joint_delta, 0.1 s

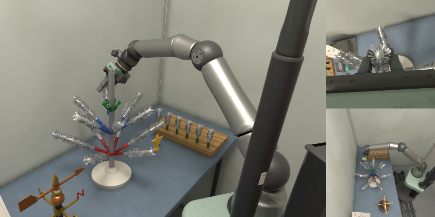R joints -16 45 9 62 32 59 -20, 663 361 305, 6 61 -79, 48 -71 -51, 31. Torso joints 547. Base. Camera -441 520 787, 83 -33 -45, -33 -94 8

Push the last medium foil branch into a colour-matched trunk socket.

R501493503520503488494496
